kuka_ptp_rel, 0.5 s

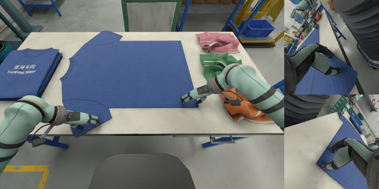R joints 28 60 -22 114 117 -90 -25, 405 -224 817, 0 -1 -100, 0 100 -1, 46, tips 13 10 104, 18 69 105, 3 69 105. L joints 0 48 -1 139 104 -99 -5, 300 222 816, 0 1 -100, -25 97 2, 46, tips 13 -10 104, 18 -68 105, 4 -68 105. Torso joints 198. Base. Head 0 49. Camera 161 0 1302, 51 0 -86, 0 -100 0

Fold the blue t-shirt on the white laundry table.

R: PTP_REL {A1 -0.24, A2 -0.29, A3 -0.12, A4 -0.29, A5 -0.39, A6 0.15, A7 -0.41}
R: GRIP(46.0)
L: PTP_REL {A1 -0.05, A2 -0.40, A3 -0.33, A4 -0.49, A5 -0.51, A6 0.12, A7 -0.58}
L: GRIP(45.8)
